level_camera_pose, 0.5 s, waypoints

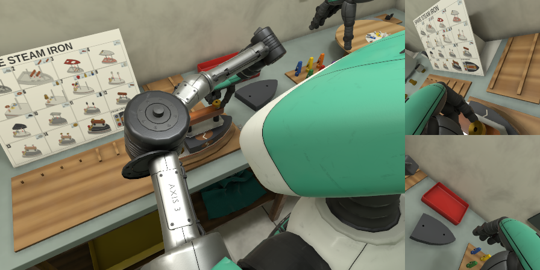R 319 351 650, 0 100 0, -45 0 89, 96, tips 15 -12 123, 21 106 124, 4 106 125, -13 107 122, -28 104 102. L 29 502 571, -4 100 1, 98 5 -21, 10, tips 14 -29 124, 16 -63 125, 7 -45 63, -10 -42 56, -22 -42 51. Base. Camera 655, -1 75 67, 100 2 0
R580588413500600500455500589096t500500500i500500500m500500500r500500500l500500500 L507626393496600501598505479010t500500500i500500500m500500500r500500500l500500500 B500500500

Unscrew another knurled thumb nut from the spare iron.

L507625393495600500600505497014t501503500i500497500r501501501l501501501
